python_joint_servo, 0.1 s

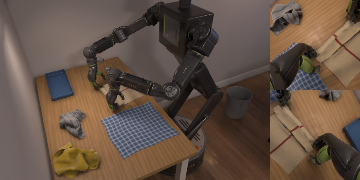R joints 52 31 -55 73 63 -88 9, 491 -195 826, -57 -11 -82, 73 40 -56, 41, tips 15 19 124, 21 75 126, 4 75 125, -13 75 122, -28 77 109. L joints 43 13 -46 80 43 -96 43, 463 43 827, -57 -11 -82, -82 9 56, 41, tips 15 -19 124, 21 -75 125, 4 -75 125, -12 -75 122, -28 -77 109. Torso joints 452. Base. Camera 771 1011 1672, -31 -73 -60, -91 42 -4
right.servo_j([0.907, 0.533, -0.958, 1.269, 1.102, -1.532, 0.151])
right.gripper.move(0.041)
right.move_thumb(0.015, 0.019, 0.124)
right.move_index(0.021, 0.075, 0.126)
right.move_middle(0.004, 0.075, 0.125)
right.move_ring(-0.013, 0.075, 0.122)
right.move_little(-0.028, 0.077, 0.109)
left.servo_j([0.751, 0.222, -0.805, 1.403, 0.747, -1.674, 0.745])
left.gripper.move(0.041)
left.move_thumb(0.015, -0.019, 0.124)
left.move_index(0.021, -0.075, 0.125)
left.move_middle(0.004, -0.075, 0.125)
left.move_ring(-0.012, -0.075, 0.122)
left.move_little(-0.028, -0.077, 0.109)
torso.move(0.452)
base.move(0.000, 0.000, 0.000)

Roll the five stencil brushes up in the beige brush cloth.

right.servo_j([0.902, 0.528, -0.960, 1.257, 1.097, -1.521, 0.144])
right.move_little(-0.027, 0.077, 0.109)
left.servo_j([0.745, 0.221, -0.808, 1.391, 0.741, -1.659, 0.739])
left.move_ring(-0.012, -0.074, 0.122)
